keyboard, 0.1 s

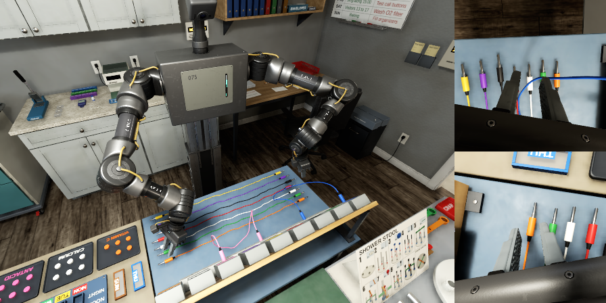R -254 868 413, -31 89 -34, -74 0 67, 27. L 382 810 788, 26 96 4, 17 0 -99, 27. Base. Camera 944, -1 64 77, 100 1 0

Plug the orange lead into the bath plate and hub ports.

R> f5 s1 k1 j1 L> d14 f8 s2 k1 q2
